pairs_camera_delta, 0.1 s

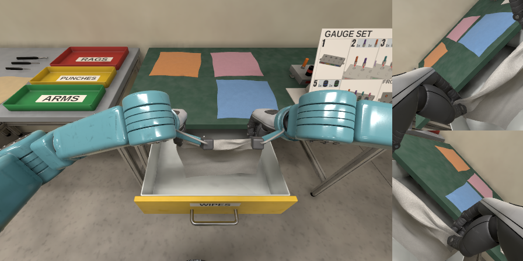R 160 29 457, -1 64 77, -7 -76 64, 1, tips 17 42 123, 22 58 125, 5 58 125. L -44 30 458, 0 64 77, -6 77 -64, 0, tips 15 -44 123, 17 -57 126, 4 -49 123. Base. Head 0 49. Camera 1311, 0 -66 -75

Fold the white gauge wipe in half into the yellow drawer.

R: position x=+0 y=+17 z=+3 rotation rx=-0.9 ry=+0.2 rz=-0.2 grip=-1 thumb thumb_x=+2 thumb_y=+22 thumb_z=-10 index index_x=-2 index_y=-17 index_z=-7 middle middle_x=+0 middle_y=-8 middle_z=-4 | L: position x=+0 y=+17 z=+3 rotation rx=-1.0 ry=+0.0 rz=+0.0 thumb thumb_x=+3 thumb_y=-23 thumb_z=-11 index index_x=+3 index_y=+20 index_z=-9 middle middle_x=+1 middle_y=+3 middle_z=-2 | base forward=+0 left=+0 turn_left=+0.0
